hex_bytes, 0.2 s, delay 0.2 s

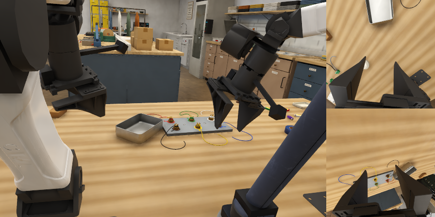R 183 230 515, -34 92 20, -88 -24 -40, 75. L -148 182 491, -1 96 28, 63 23 -74, 75. Camera 338, 2 35 94, 100 -6 0

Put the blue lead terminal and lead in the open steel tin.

7F17D98027FA8087B71ED7FB8068087EE7F185D000
